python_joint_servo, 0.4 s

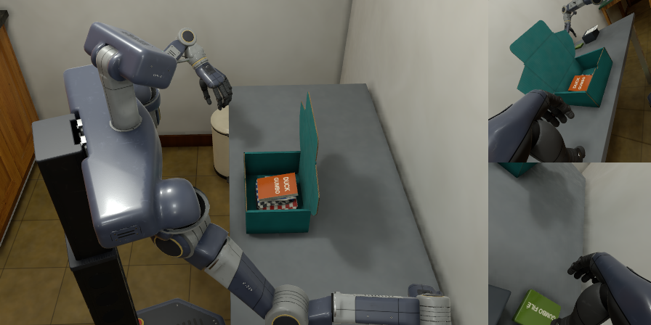R joints 43 59 -23 40 57 -86 -86, 595 -429 908, 10 -7 -99, 55 84 0, 76, tips 15 2 125, 21 93 126, 4 93 125, -12 93 121, -28 94 107. L joints 88 63 -57 69 103 -107 -83, 373 467 1001, 8 -19 -98, -40 89 -21, 47, tips 15 -16 125, 21 -77 126, 4 -78 125, -13 -78 122, -28 -80 109. Torso joints 610. Base. Camera -22 -872 2044, 25 68 -69, 93 -36 0
right.servo_j([0.749, 1.038, -0.408, 0.695, 0.987, -1.508, -1.504])
right.gripper.move(0.076)
right.move_thumb(0.015, 0.002, 0.125)
right.move_index(0.021, 0.093, 0.126)
right.move_middle(0.004, 0.093, 0.125)
right.move_ring(-0.012, 0.093, 0.121)
right.move_little(-0.028, 0.094, 0.107)
left.servo_j([1.531, 1.098, -1.002, 1.201, 1.794, -1.867, -1.445])
left.gripper.move(0.047)
left.move_thumb(0.015, -0.016, 0.125)
left.move_index(0.021, -0.077, 0.126)
left.move_middle(0.004, -0.078, 0.125)
left.move_ring(-0.013, -0.078, 0.122)
left.move_little(-0.028, -0.080, 0.109)
torso.move(0.610)
base.move(0.000, 0.000, 0.000)

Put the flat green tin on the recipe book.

right.servo_j([0.742, 1.051, -0.404, 0.662, 0.988, -1.491, -1.524])
right.move_ring(-0.012, 0.094, 0.122)
right.move_little(-0.028, 0.095, 0.107)
left.gripper.move(0.046)
left.move_thumb(0.015, -0.016, 0.124)
left.move_ring(-0.013, -0.077, 0.122)
